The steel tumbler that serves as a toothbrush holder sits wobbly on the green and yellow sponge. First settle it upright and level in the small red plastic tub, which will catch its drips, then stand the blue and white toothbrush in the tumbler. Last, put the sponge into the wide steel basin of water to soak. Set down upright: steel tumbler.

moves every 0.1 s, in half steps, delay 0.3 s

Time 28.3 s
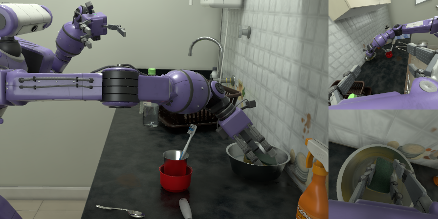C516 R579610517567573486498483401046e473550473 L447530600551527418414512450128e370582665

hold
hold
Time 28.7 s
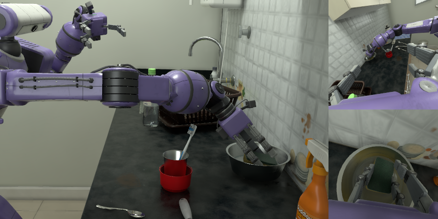C516 R579610517567573486498483401068e473550473 L447530600551527418414512450128e370582665

R498498500
R496484500
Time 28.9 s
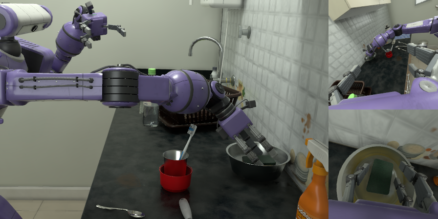C516 R579610517567573486498483401082e473550473 L447530600551527418414512450128e370582665

R492464500
R486444500
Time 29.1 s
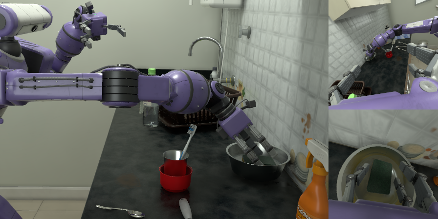C516 R579610517567573486498483401082e473550473 L447530600551527418414512450128e370582665

R480432500502500498500
R474422500506500494500
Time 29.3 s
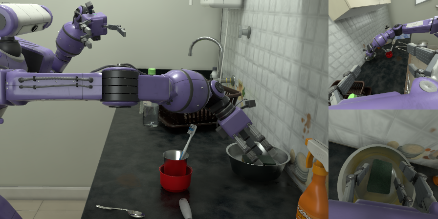C516 R578609517567573486498483401082e473549472 L447530600551527418414512450128e370582665

R468422500508500490500e484450454
R462422502512498484500e480448444
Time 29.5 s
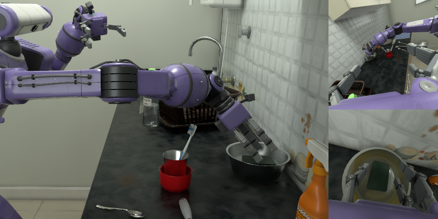C516 R577603517567573486498483401082e473545471 L447530600551527418414512450128e370582665

R456426502514498480500e478460438
R460436500514498482500
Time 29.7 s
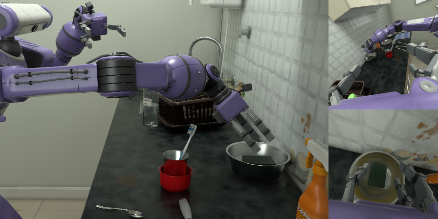C516 R574594517569572487497485401082e472541466 L447530600551527418414512450128e370582665

R468444502512498484500
R476464502510500490500
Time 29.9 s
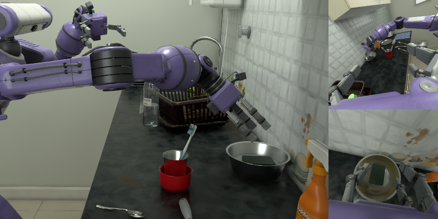C516 R569584517574566492497491400082e468533457 L447530600551527418414512450128e370582665

R484476502506500494500
R494488500502500496500
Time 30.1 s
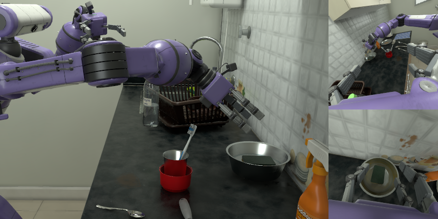C516 R564577517579561496497496400082e466531451 L447530600551527418414512450128e370582665

hold
hold
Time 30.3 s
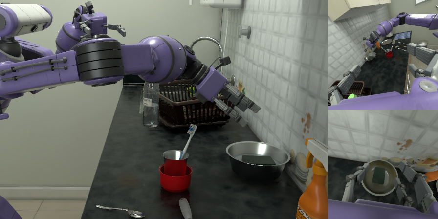C516 R562573518581558498497499400082e465530449 L447530600551527418414512450128e370582665

hold
hold
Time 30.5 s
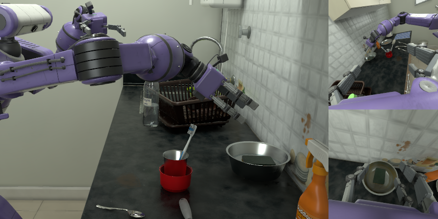C516 R561572518582557498497500400082e465530449 L447530600551527418414512450128e370582665

hold
R500500500
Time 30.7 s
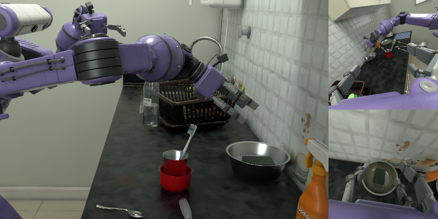C516 R561572518582557498497500400082e465530449 L447530600551527418414512450128e370582665

hold
hold
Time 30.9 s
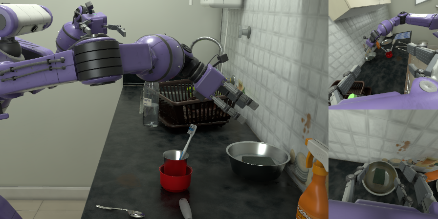C516 R561572518582557498497500400082e465530449 L447530600551527418414512450128e370582665

hold
hold
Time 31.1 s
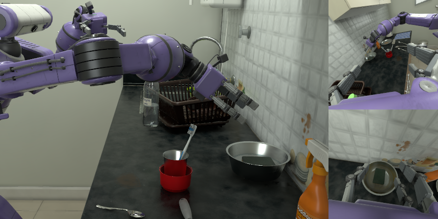C516 R561572518582557498497500400082e465530449 L447530600551527418414512450128e370582665

hold
hold
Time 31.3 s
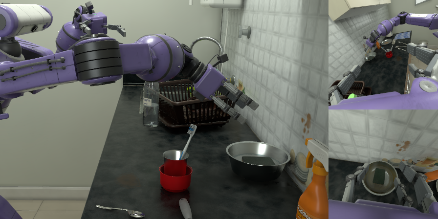C516 R561572518582557498497500400082e465530449 L447530600551527418414512450128e370582665

hold
hold
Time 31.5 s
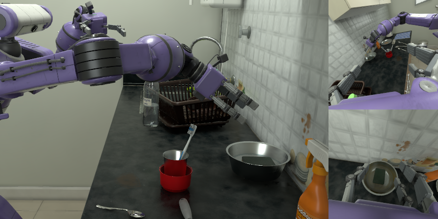C516 R561572518582557498497500400082e465530449 L447530600551527418414512450128e370582665

hold
hold
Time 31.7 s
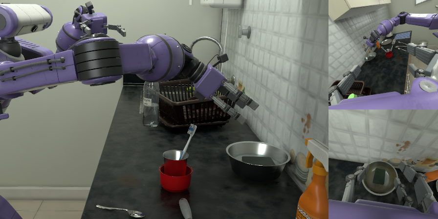C516 R561572518582557498497500400082e465530449 L447530600551527418414512450128e370582665

hold
hold
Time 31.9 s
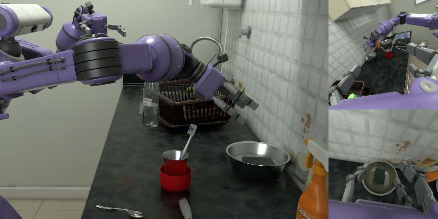C516 R561572518582557498497500400082e465530449 L447530600551527418414512450128e370582665

hold
hold
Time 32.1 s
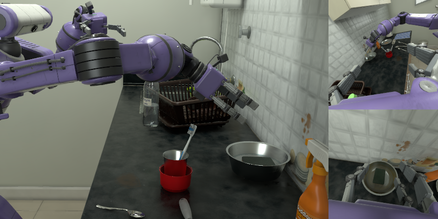C516 R561572518582557498497500400082e465530449 L447530600551527418414512450128e370582665

hold
hold
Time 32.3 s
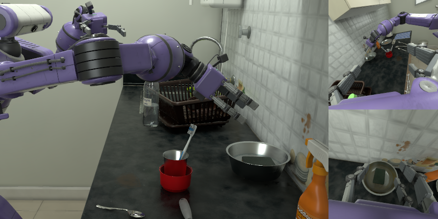C516 R561572518582557498497500400082e465530449 L447530600551527418414512450128e370582665

done
